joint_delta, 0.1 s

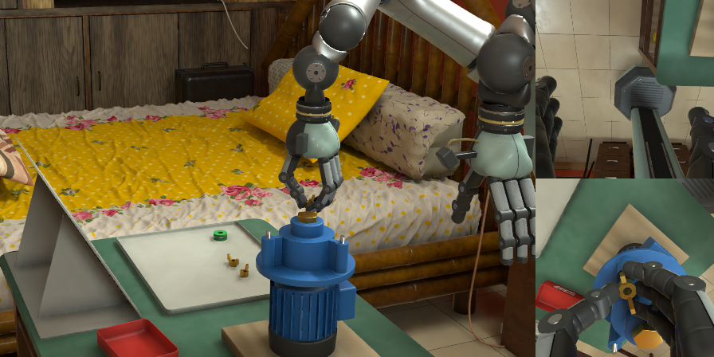R joints 127 26 -121 97 -73 30 23, 549 -162 266, 0 -1 -100, -70 72 -1, 12, tips 0 -13 143, 23 7 144, 0 16 147, -23 10 144. L joints 147 38 -125 118 -74 39 -108, 449 213 339, 0 0 -100, 0 -100 0, 126, tips 0 76 145, 23 -74 147, 0 -74 147, -23 -74 147. Torso joints 688. Base. Camera 1162 1165 781, -36 -88 -31, -93 37 2

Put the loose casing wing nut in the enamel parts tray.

R509498498498497510498488t500513494i500497499m500486495r500496499 L499500500500500499500500 B500500500
